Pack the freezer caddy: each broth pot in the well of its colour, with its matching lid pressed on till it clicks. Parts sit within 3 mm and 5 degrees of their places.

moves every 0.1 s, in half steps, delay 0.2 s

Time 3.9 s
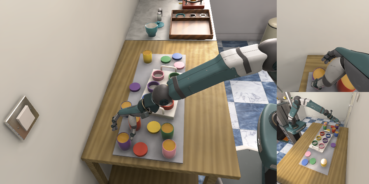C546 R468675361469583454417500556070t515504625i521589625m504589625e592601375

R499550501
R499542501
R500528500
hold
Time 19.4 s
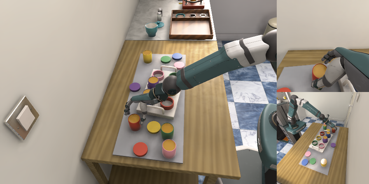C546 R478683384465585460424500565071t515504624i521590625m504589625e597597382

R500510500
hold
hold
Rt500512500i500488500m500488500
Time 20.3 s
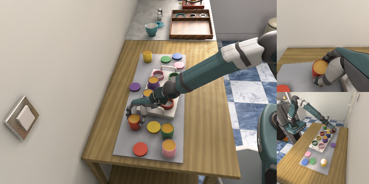C546 R478687384465585460424500565050t515513625i521579626m504578626e595598382

Rt501513498i499492499m501496498
Ri499492499
R501492501t501515498i500490499m500493499
R501478501
R507454505
R518430511500502500500
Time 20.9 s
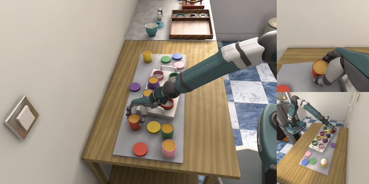C546 R478686385465585460424500565049t515514624i521578625m504578625e595598382

R534422523500504500500
R555430537500508500500
R573448547499510499500
R584466553499512499500
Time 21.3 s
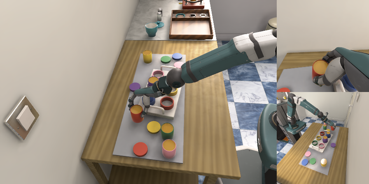C546 R483672388464585461426499567049t515514624i521578626m504578626e603594382

R588482558500514500500
R589494559500514500500
R587506556501514499500
R581516553500514497500
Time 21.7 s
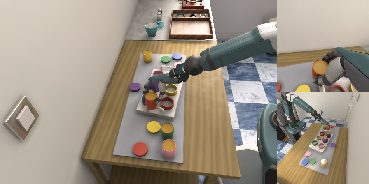C546 R501666399460584464433500574049t515514624i521578626m504578626e620587382

R562524544499512499500
R537528529500508500500
R518524514
R508512506
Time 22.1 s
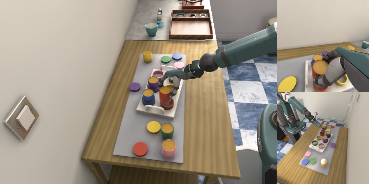C546 R516670409457584468440500580049t515514624i521578626m504578626e631585381

R503502503
hold
hold
R499510501
R499524501
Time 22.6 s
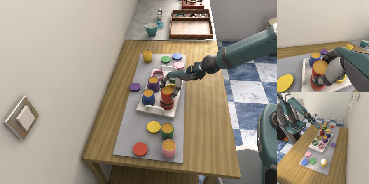C546 R517672410457585469441500580049t515514624i521578626m504578626e631585381

R499534501
R501534501
R501530501
R501522501
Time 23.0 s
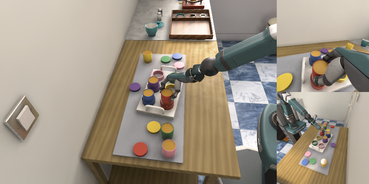C546 R517677410457585469441500580049t515514624i521578626m504578626e629585382

R500510500
hold
hold
hold
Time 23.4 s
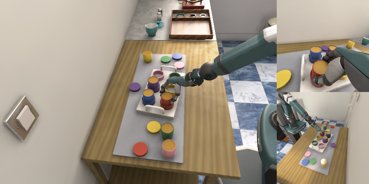C546 R517681410457585469441500580049t515514624i521578626m504578626e626586383

R500500500t500508499i500495499m500497499
Rt499500500i500499500m500499500
Rt500498500i500502500m500502500
Rt500496500i500504500m500504500
Rt500491500i500512500m500512500
Rt500490500
Rt500495500i500507500m500507500
hold
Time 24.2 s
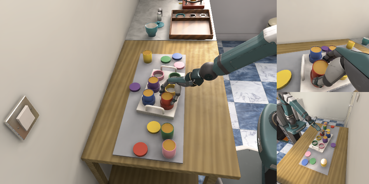C546 R517681410457585469441500580059t515509625i522583626m504583626e626586383

R500492500
R500480500
R500460492500498500500
R498442474500494500500
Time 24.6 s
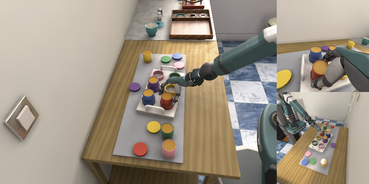C546 R517681410457585469441500580071t515504624i522590626m504590626e626586383

R497448449500488497500
R495472420500482497500
R492492402501478499500
R492498393500476500500
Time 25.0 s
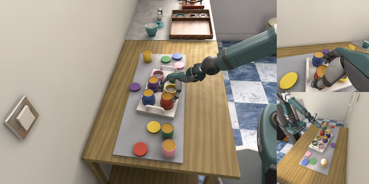C546 R517671405459585467437500578071t515504624i522590626m504590626e632585380

R494500392500474500500
R494504392501474499500
R491506392501474499500
R491508392500474500500
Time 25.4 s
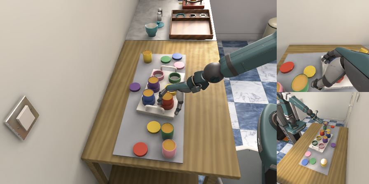C546 R516670384466586461425500566071t515504624i522590626m504590626e634584379

R494510395500476500500
R493514401500478500500
R495520420500482500500
R497522446500488500500
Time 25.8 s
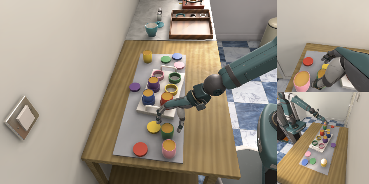C546 R515672362474586457414500551071t515504624i522590626m504590626e631585377

R500516470
R501508486
hold
hold
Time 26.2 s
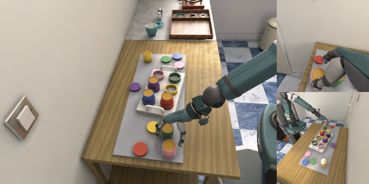C546 R514675350478587455410500543071t515504625i522590626m504590626e627585375

R500500500
R500508500
R500524500
R500538500
R500544500
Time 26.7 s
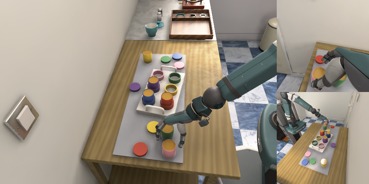C546 R514676350478586455409500543071t515504625i522590626m504590626e626585375

R500540500
R499530501500500500500
R501518501
R501506501
